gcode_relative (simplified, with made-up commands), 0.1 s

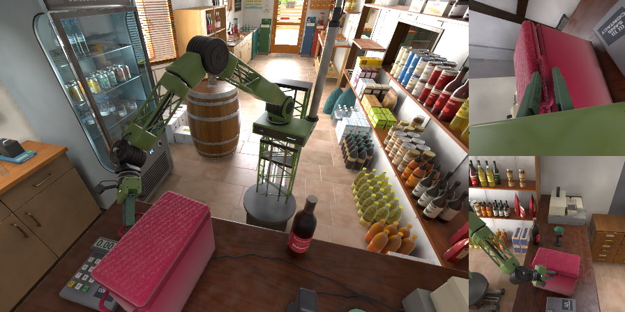R 1154 -63 250, 64 60 -47, 5 -64 -77, 22. Base. Camera 1315 396 796, -69 -40 -61, -50 87 -1

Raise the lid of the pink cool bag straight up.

G91 G1 X0.0 Y0.0 Z0.0 A0.0 B0.0 C0.0 S12.6
